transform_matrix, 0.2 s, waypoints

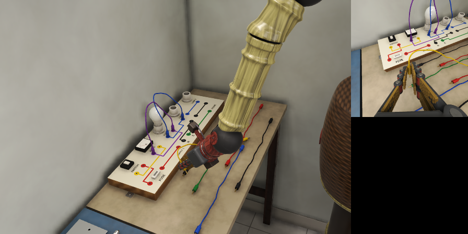R 583 255 115, 63 -25 -74, -36 -93 0, 12. Base. Camera 145 1004 878, 43 -71 -55, -88 -46 -9
matrix: 0.685 -0.363 0.631 0.583 -0.266 -0.932 -0.246 0.255 0.678 0.001 -0.735 0.115; gripper: 0.012
base: 0.000 0.000 0.000

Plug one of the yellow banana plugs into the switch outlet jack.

matrix: 0.431 -0.048 0.901 0.624 -0.017 -0.999 -0.045 0.268 0.902 0.004 -0.431 0.106; gripper: 0.000
